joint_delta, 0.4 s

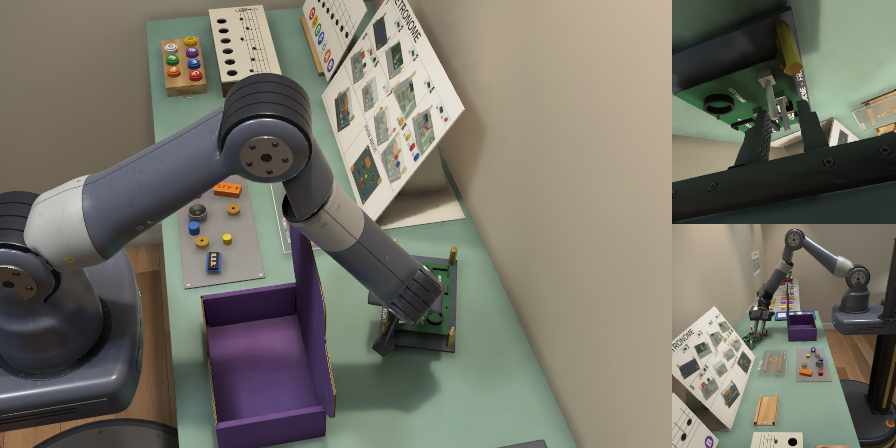R joints 10 64 78 56 48 58, 593 48 49, 19 59 -79, -94 33 2, 30. Torso joints 566. Base. Camera 290 -728 1054, 16 68 -71, 98 -21 3

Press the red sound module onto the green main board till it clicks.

R490512498514483493500 B500500500
